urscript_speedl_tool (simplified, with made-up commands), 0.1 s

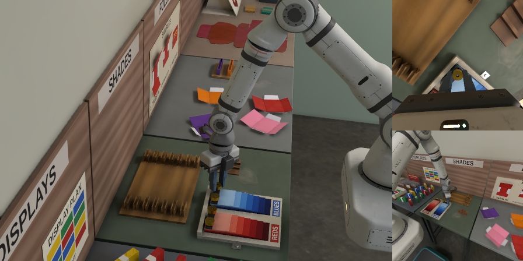R 116 1016 1409, 0 100 0, 79 0 62, 25. Base. Camera 1067, 3 51 86, 100 -5 0

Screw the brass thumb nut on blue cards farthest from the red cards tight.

speedl(in_tool([0.000, 0.000, 0.000, 0.00, 0.00, 2.09]), a=5)
rq_move(255)
set_base([0.000, 0.000, 0.00])
